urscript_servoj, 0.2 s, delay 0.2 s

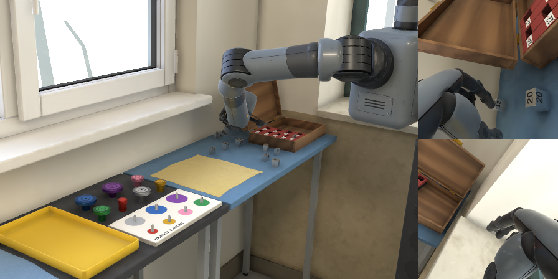R joints -38 55 57 136 79 -82 7, 350 -495 264, 0 0 -100, 100 0 0, 96, tips 17 -13 122, 29 106 123, 6 107 125, -18 107 121. L joints 75 42 -106 85 -14 -26 85, 672 2 60, 54 7 -84, -53 80 -28, 18, tips 17 -22 124, 26 -70 125, 6 -44 75, -13 -40 66. Torso joints 608. Base. Camera -543 1459 618, 63 -71 -30, -74 -67 3
servoj([-0.6678, 0.9549, 0.9987, 2.3691, 1.3721, -1.4297, 0.1193]) # right
rq_move(0) # right
set_thumb([0.017, -0.013, 0.122]) # right
set_index([0.029, 0.106, 0.123]) # right
set_middle([0.006, 0.107, 0.125]) # right
set_ring([-0.018, 0.107, 0.121]) # right
servoj([1.3083, 0.7358, -1.8578, 1.4788, -0.2373, -0.4547, 1.4847]) # left
rq_move(207) # left
set_thumb([0.017, -0.022, 0.124]) # left
set_index([0.026, -0.070, 0.125]) # left
set_middle([0.006, -0.044, 0.075]) # left
set_ring([-0.013, -0.040, 0.066]) # left
set_torso([0.608])
set_base([0.000, 0.000, 0.0000])

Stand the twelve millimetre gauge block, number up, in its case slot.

servoj([-0.6675, 0.9555, 0.9983, 2.3683, 1.3721, -1.4296, 0.1192]) # right
servoj([1.2494, 0.6933, -1.7639, 1.2811, -0.4596, -0.1787, 1.3798]) # left
rq_move(202) # left
set_thumb([0.016, -0.021, 0.124]) # left
set_index([0.026, -0.071, 0.125]) # left
set_middle([0.006, -0.044, 0.074]) # left
set_base([0.000, 0.000, -0.0002])
